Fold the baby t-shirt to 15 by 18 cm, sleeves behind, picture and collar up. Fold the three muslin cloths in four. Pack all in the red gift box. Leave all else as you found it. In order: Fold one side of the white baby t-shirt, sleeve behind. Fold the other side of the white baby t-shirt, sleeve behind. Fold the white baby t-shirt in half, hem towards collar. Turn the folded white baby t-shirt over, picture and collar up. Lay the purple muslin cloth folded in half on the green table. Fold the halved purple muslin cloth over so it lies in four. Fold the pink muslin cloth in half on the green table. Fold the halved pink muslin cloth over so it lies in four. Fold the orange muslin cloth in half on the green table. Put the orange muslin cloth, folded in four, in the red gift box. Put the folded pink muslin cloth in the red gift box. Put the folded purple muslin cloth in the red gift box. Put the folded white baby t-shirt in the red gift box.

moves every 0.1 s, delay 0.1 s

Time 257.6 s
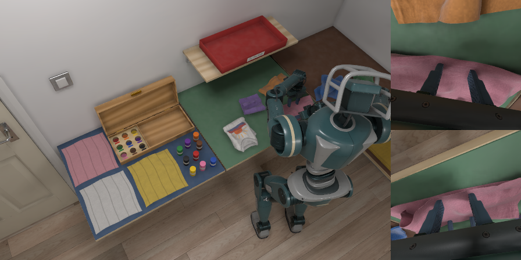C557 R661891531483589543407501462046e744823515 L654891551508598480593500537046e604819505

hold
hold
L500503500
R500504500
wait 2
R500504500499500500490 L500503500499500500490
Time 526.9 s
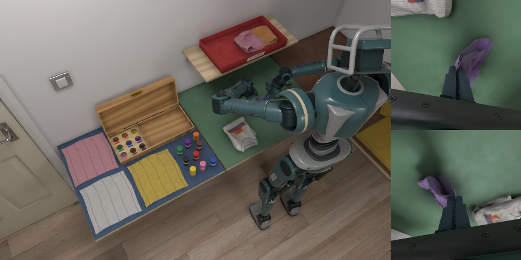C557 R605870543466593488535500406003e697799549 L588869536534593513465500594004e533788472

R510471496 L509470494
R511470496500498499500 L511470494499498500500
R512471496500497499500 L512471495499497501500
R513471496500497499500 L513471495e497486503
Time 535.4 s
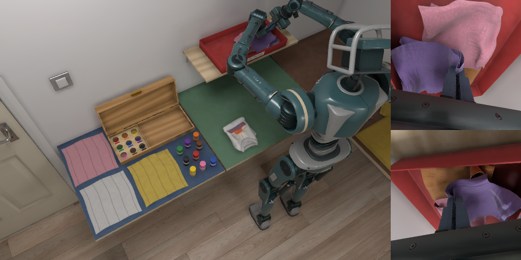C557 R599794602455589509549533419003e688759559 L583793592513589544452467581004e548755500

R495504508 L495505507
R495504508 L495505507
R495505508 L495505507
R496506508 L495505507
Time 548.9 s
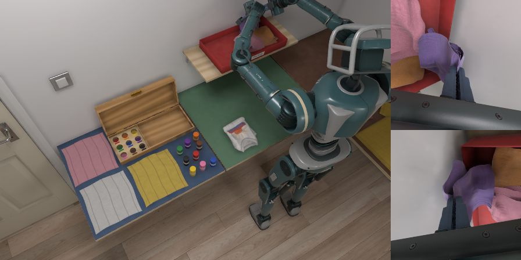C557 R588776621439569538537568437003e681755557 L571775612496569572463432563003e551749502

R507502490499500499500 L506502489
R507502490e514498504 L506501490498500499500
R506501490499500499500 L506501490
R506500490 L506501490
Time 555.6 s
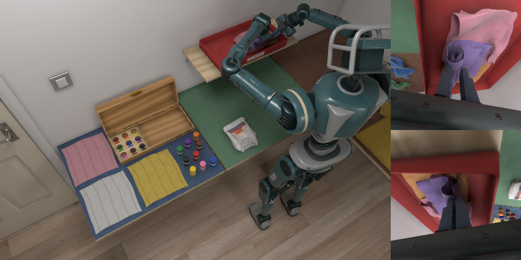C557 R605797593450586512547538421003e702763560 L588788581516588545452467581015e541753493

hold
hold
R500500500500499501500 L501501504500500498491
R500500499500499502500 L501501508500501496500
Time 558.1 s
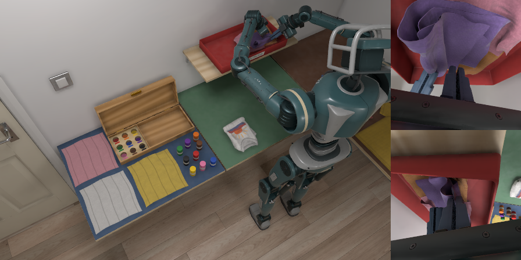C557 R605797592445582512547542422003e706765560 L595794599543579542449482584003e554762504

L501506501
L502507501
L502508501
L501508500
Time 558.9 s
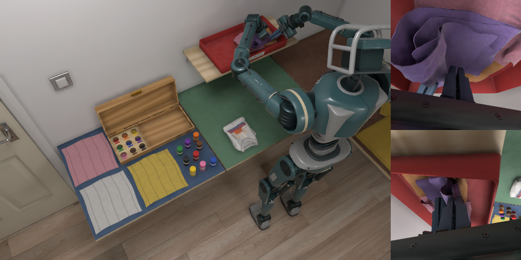C557 R605797592445582512547542422003e706765560 L596800599543580542449483584003e554765504

L501504500
L500502500
hold
hold
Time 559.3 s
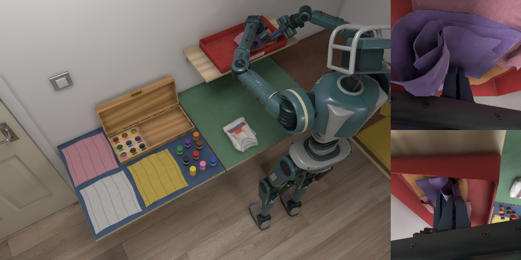C557 R605797592445582512547542422003e706765560 L597801599543580542449482584003e554766504

hold
L499500501
L498500503
L497500505
L497500506501500501500
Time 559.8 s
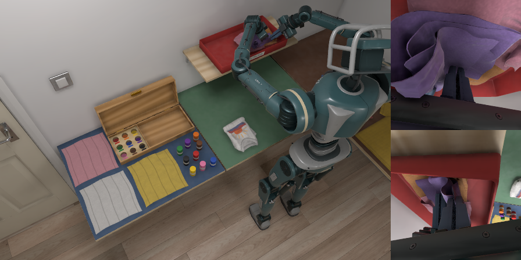C557 R605797592445582512547542422003e706765560 L596802600543580542449483584003e555766504

L496500506
L496500506501500501500
L496499506
L496499506501500501500
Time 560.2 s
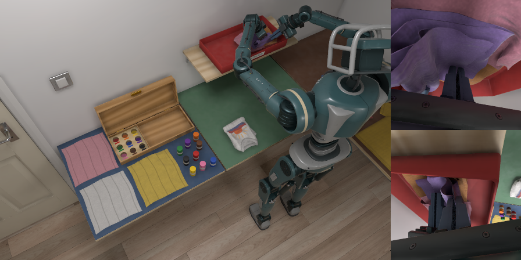C557 R605797592445582512547542422003e706765560 L594802603542580543450481584003e557766506

L497500505
L498500503501500500500
L499500501
hold
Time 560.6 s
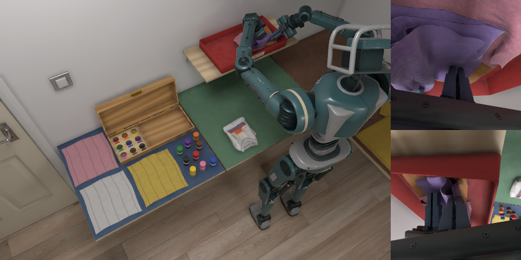C557 R605797592445582512547542422003e706765560 L593801605542579544450480584003e559765507

hold
L501498499e498495499
L501496498
L502494496
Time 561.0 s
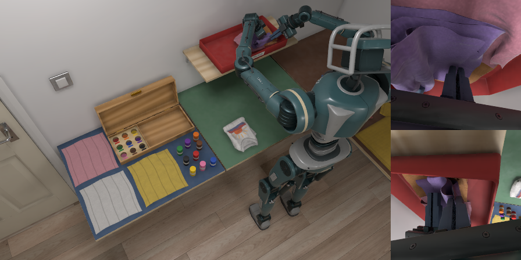C557 R605797592445582512547542422003e706765560 L594801604542579544450480584003e558765506

L504496494
L505498494498500499500
L506501493497500498500
L506503495
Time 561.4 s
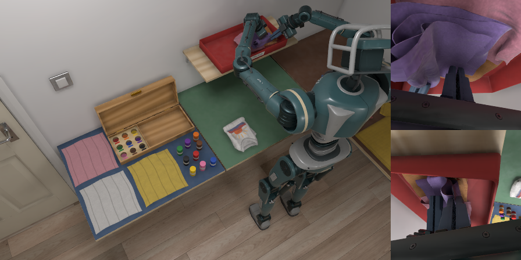C557 R605797592445582512547542422003e706765560 L595800602543580543450481584003e556764505

L503506497
L501506499
L501506500
hold
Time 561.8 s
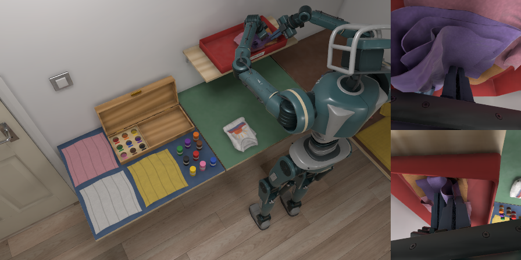C557 R605797592445582512547542422003e706765560 L596802601543580542449483585003e556765505

hold
hold
L499501501
L498501502
L497501504
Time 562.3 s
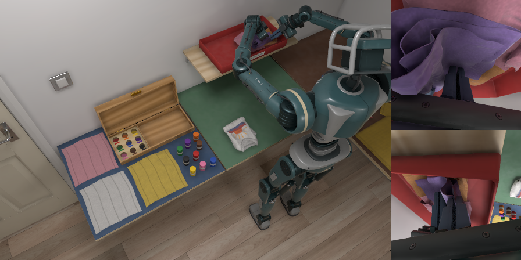C557 R605797592445582512547542422003e706765560 L596802601543580542450483585003e556765505

L497501505501500501500
L497501505
L496501505501500501500
L496501505
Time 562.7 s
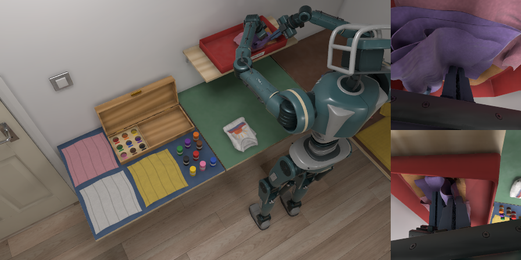C557 R605797592445582512547542422003e706765560 L595802603543579543450482585003e557765506

L496501506501500501500
L496501506
L496501505
L497501504501500500500
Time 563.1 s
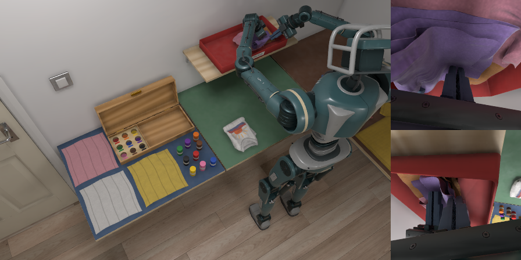C557 R605797592445582512547542422003e706765560 L594802605542579544450480584003e559765507

L498501503
L498501502
hold
hold
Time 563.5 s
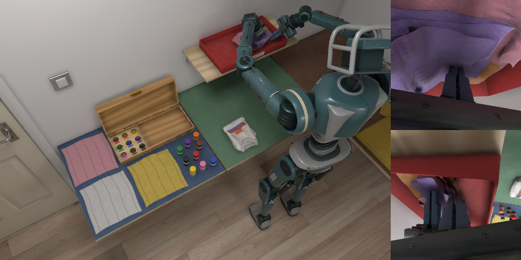C557 R605797592445582512547542422003e706765560 L593802606543579544450480584003e560765507

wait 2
R500502500498500499500
R501504499496500497500
R501506498495500496500
R501505498496501496500
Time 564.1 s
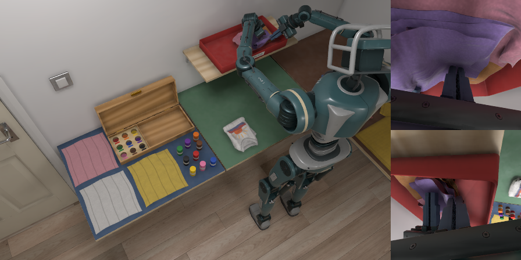C557 R605798592445583510547540421003e705765560 L593802606543579544450480584003e560765507

R501503499
R500501500499500499500
hold
hold
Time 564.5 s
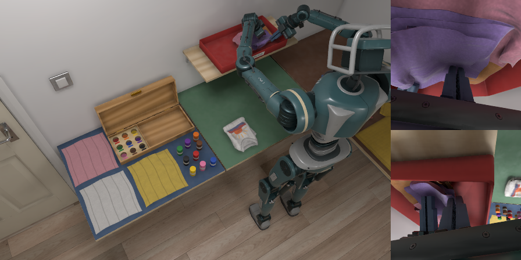C557 R605799591449586506548534419003e703765560 L593802606543579544450480584003e560765507

R500500500500500500515
hold
hold
hold
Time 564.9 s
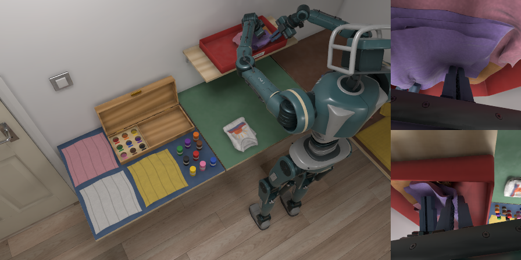C557 R605799591449586506548534419013e703765560 L593802606543579544450480584003e560765507

hold
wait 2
R502497500499500499500 L499499500500500501500
R503493499499500498500 L498496499
R504489498499501498500 L497493498499499502500
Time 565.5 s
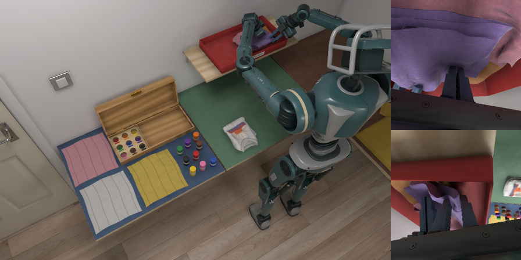C557 R606798591450586505549533419018e703764560 L593802606542579544450479584003e560765507

R504488497498501497500 L496490497499499502500
R504488498498500497500 L495488495499499503500
R502489499498500497500 L494489493498499503500
R501490499 L494488491497499504500
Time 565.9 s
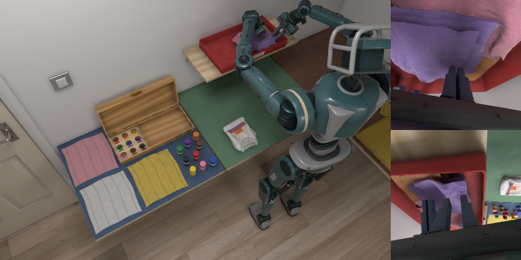C557 R608793590453588504549529418018e702761561 L591798604538581544450479584003e558762507

R502490499499501498500 L494488490497499504500
R502491500499501497500 L495488488497499504500
R501492500498500497500 L494489487497499504500
R500495500 L494491488498499504500
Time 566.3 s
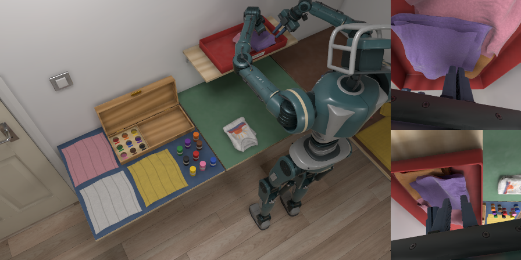C557 R608789590457590502549526417018e701758561 L588792599533585541450479584003e555759505

R500495500499500499500 L496492488498500504500e492490494
R500496501 L497493487497500504500e492489494
R499497502499501498500 L497493486497499504500
R497498503 L497494486497499504500
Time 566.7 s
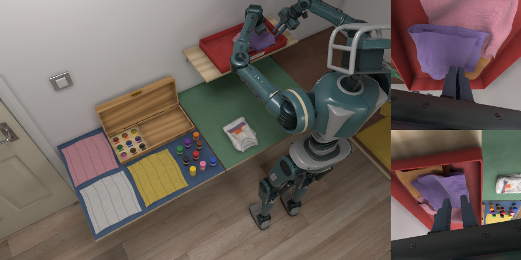C557 R608787590458591501550523417018e699757560 L586789594527588538450479584003e552754502

R496498503499500499500 L498495485498499503500
R496498504499500499500 L499496484498499503500
R497498504 L500496484498499504500
R497499503500500499500 L500497487498500503500
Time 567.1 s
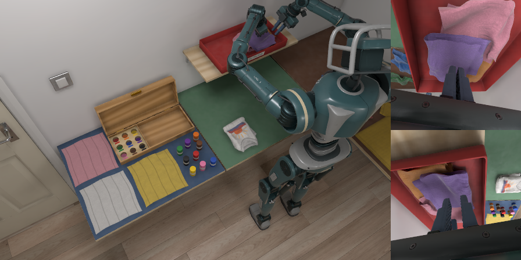C557 R607786592460592499550521416018e695755560 L585787587522591536450479584003e548752499

R497500503 L500498491498500502500
hold
L500500499
hold
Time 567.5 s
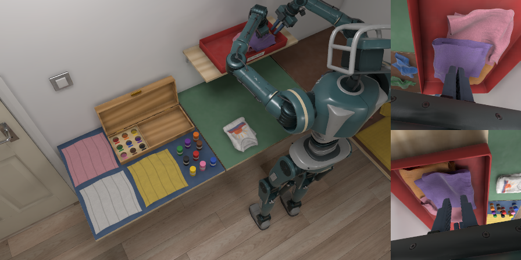C557 R606786593461592499550521416018e693755560 L585786584519592534450479584003e546751498

hold
R503497496499500499526 L503497493499500500540
R507494492499500498500 L507494486498499499540
R510492486498500497500 L510491479496499499537
R512492482497501496500 L512491474495500500500
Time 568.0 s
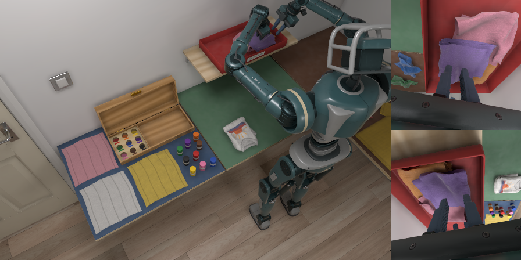C557 R608785590463593498551519416032e694754560 L587785580520593532449481584021e545750497

R513494479497501496500e512493501 L513494472495500500500
R514496477498501496500 L513497472496500499500e492494491
R515499476497501496500 L513498472496501499500
R514500475497501497500 L512499472496502499500
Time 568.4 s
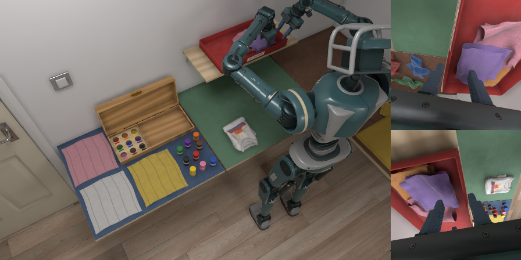C557 R613782581468595495550513414044e699752560 L592782568520594526449487585044e542748493

R514501474497502498500 L512501473496502500500
R514501472497503498500 L512501473496503500500
R514501470497503497500 L512501473496504499500
R514501470498503497500 L512501473497504499500
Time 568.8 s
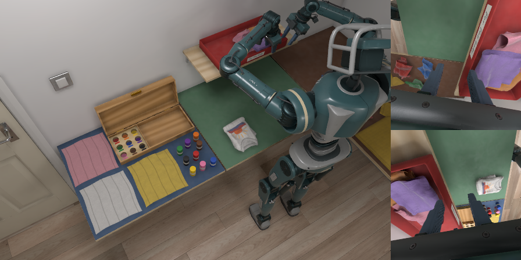C557 R619783569471595493547508412044e706753560 L598782556521596520452492588044e539748490

R514501469498504498500 L512501473497504499500
R514501468498505498500e514497499 L511501474497504499500e495498493
R512501474498504499500 L508501480498504499500
R508501482499502499500 L505501486499503500500
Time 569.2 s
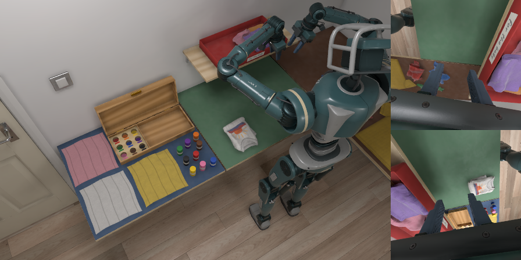C557 R625783556473596492542504409044e711753560 L602783545523596515458496591044e537748487

R503501491499501499500 L503501493499502500500
R501500497
R500500500
hold
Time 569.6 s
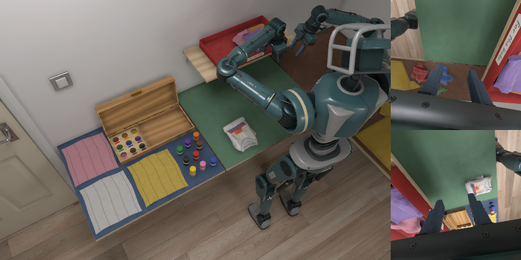C557 R626783553474596492540503409044e713752560 L603783542524596514460497591044e536748486

B500501501
B499505511
B498511528
B497519545
B496524556
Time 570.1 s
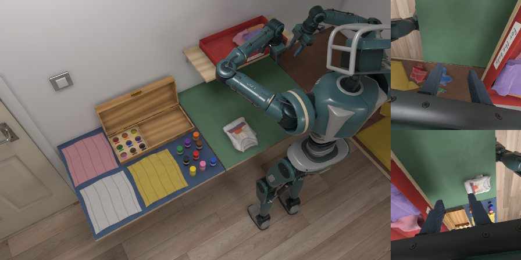C557 R621783551474596491544503410044e707752561 L599783540523596515457497590044e533748481

B496525559
B496522553
B497517540
B499508521
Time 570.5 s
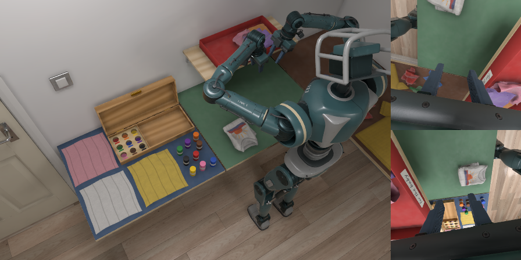C557 R595783538476596487558503419044e680752562 L575783523521596519442497582044e521748455

hold
hold
hold
hold
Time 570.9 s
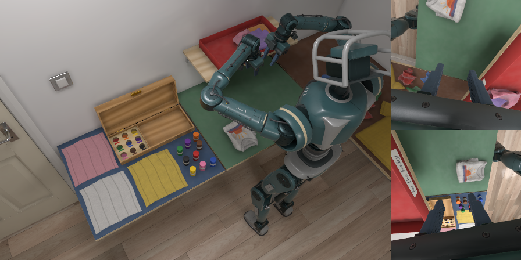C557 R591783535477596486561503421044e674752562 L571783519520596519439497579044e519748449

hold
hold
hold
R499505497 L499505497
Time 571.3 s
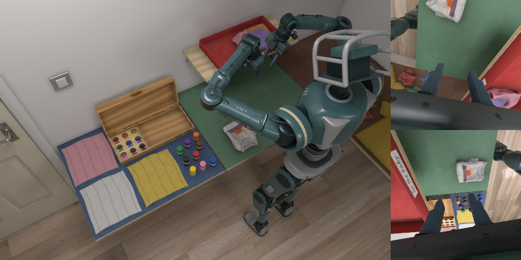C557 R591783535477596486561503421044e674752562 L571783519520596519439497579044e519748449

R497513492500501499500 L497513494499501500500
R496523488499502499500 L495523491499502500500
R495529487499502499500 L494529490499502500500
R494532487499502499500 L494532489498502499500
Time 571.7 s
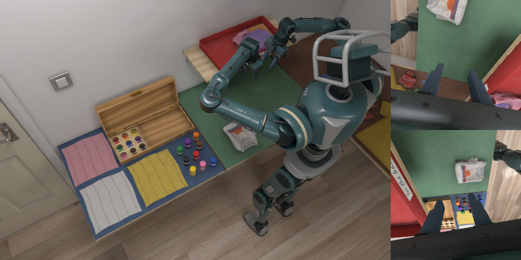C557 R590788532477596486560502420044e673755562 L570788517520596518440497580044e518751447

R493532487499502499500 L493532489498502499500
R493532488499502499500 L492533489
R492532489499501499500 L492532490499501500500
R492532489499501498500e489512497 L492532491498502500500e497511489
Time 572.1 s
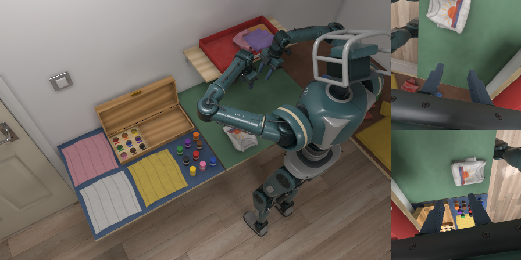C557 R587802527478597485557500418044e669762561 L567802513521597515442500582044e516758441

R491533489499502499500 L490533491498502500500
R491533490499502499500 L489533491498501499500
R490533490499501499500 L490533491498501499500
R490533490499501498500 L490533491498502500500
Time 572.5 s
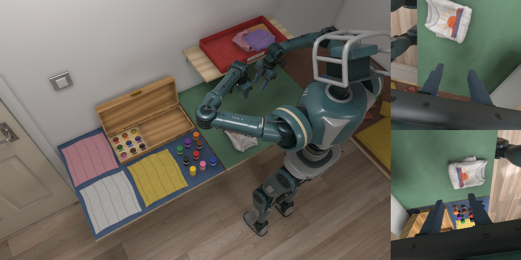C557 R583817522480597484555498417044e664768560 L563816509522597512444502583044e514764436

R490533490499501498500 L490533492
R491532492499501499500 L490533492498501499500
R491532493498502499500 L491533493498501499500
R492533494 L492533494498501499500e502510497
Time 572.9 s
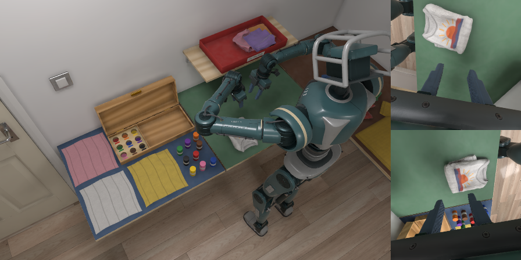C557 R579831518482597483554495416044e659775557 L558831505523597509446505584044e514770433

R493534495498501499500 L493533496499501499500
R492534498498501499500 L493534498498501499500
R491534500498501499500 L492534500498501499500
R490534502498501499500e491514490 L492533501498501499500
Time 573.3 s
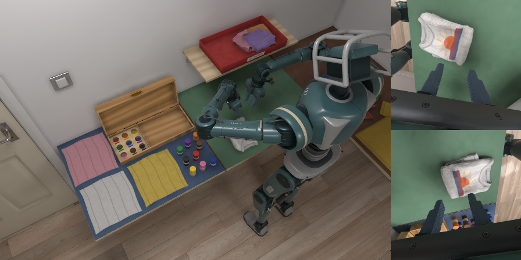C557 R575845516484597480552492415044e655783553 L555845503525597506448508585044e515776432

R491534503498501499500e491513490 L492533502498501499500
R493534504 L493533503
R495535504499500500500 L496534503499500499500
R497535503 L498534502
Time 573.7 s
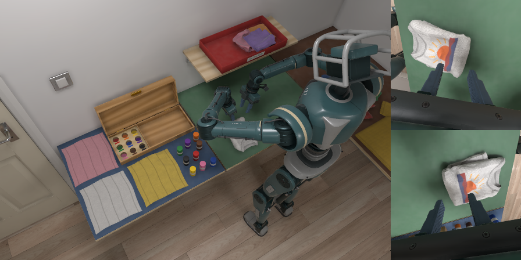C557 R572860517485596478551488415044e651790549 L552860504526596503449512585044e518782435

R498534502 L499533502
R499527501 L499526501e506510507
R500519500 L500519500
R500509500 L500509501
